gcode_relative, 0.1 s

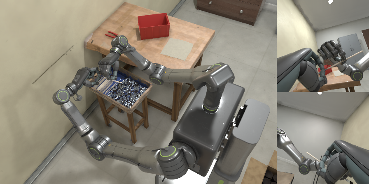R 589 15 547, -35 67 -65, 5 71 70, 0, tips 25 47 129, 22 63 130, 8 54 74, -12 51 67, -26 50 61. L 674 6 523, -31 -71 -63, -22 70 -68, 0, tips 21 -48 128, 23 -63 131, 8 -53 75, -12 -51 67, -26 -50 61. Camera -52 648 1601, 36 -49 -80, -85 -53 -6

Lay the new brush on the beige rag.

T2 G91 G1 X-0.8 Y0.2 Z-0.1
